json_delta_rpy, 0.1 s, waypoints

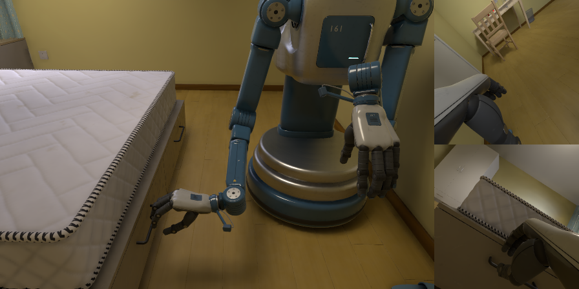R 548 -650 249, 11 -69 -71, 0 -72 70, 30, tips 22 41 176, 30 92 178, 6 92 178, -18 93 173, -39 96 155. L 599 -60 527, 0 0 -100, -100 0 0, 136, tips 21 15 175, 30 -148 177, 6 -149 178, -18 -150 173, -40 -147 146. Camera 1290 -425 996, -88 -3 -48, -4 100 0

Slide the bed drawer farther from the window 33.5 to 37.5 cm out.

{"right": {"position": {"x": -23.2, "y": -30.2, "z": -36.4}, "rotation": {"roll": -0.1, "pitch": 0.1, "yaw": 0.2}, "grip": 0.23, "thumb": {"thumb_x": 0.1, "thumb_y": -0.4, "thumb_z": 0.1}, "index": {"index_x": 0.0, "index_y": 0.1, "index_z": 0.0}, "middle": {"middle_x": 0.0, "middle_y": 0.3, "middle_z": 0.0}, "ring": {"ring_x": 0.0, "ring_y": 0.4, "ring_z": 0.1}, "little": {"little_x": 0.1, "little_y": 0.3, "little_z": 0.0}}, "left": {"position": {"x": 0.0, "y": -0.4, "z": 0.3}}}
